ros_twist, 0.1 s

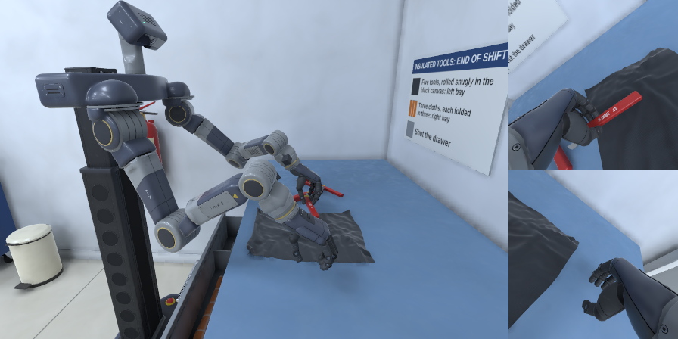R 563 -313 891, 0 7 -100, 100 0 0, 36, tips 15 21 124, 21 72 125, 4 72 125, -13 72 122, -27 75 109. L 589 21 888, 1 -5 -100, -100 -10 0, 14, tips 15 -31 125, 21 -60 125, 4 -60 125, -13 -59 122, -27 -57 109. Base. Camera 504 -864 1282, -11 95 -30, 99 11 -4

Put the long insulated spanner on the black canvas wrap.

right_twist: {linear: {x: 0.001, y: -0.021, z: 0.000}, angular: {x: 0.00, y: 0.00, z: 0.00}}
right_gripper: {position: 0.036}
right_thumb: {thumb_x: 0.000, thumb_y: 0.000, thumb_z: 0.000}
right_index: {index_x: 0.000, index_y: 0.000, index_z: 0.000}
right_middle: {middle_x: 0.000, middle_y: 0.000, middle_z: 0.000}
right_ring: {ring_x: 0.000, ring_y: 0.000, ring_z: 0.000}
right_little: {little_x: 0.000, little_y: 0.000, little_z: 0.000}
left_twist: {linear: {x: 0.010, y: -0.139, z: -0.024}, angular: {x: -0.01, y: 0.02, z: -0.09}}
left_gripper: {position: 0.000}
left_thumb: {thumb_x: 0.000, thumb_y: 0.000, thumb_z: 0.000}
left_index: {index_x: 0.000, index_y: 0.000, index_z: 0.000}
left_middle: {middle_x: 0.000, middle_y: 0.000, middle_z: 0.000}
left_ring: {ring_x: 0.000, ring_y: 0.000, ring_z: 0.000}
left_little: {little_x: 0.000, little_y: 0.000, little_z: 0.000}
cmd_vel: {linear: {x: 0.000, y: 0.000}, angular: {z: 0.00}}
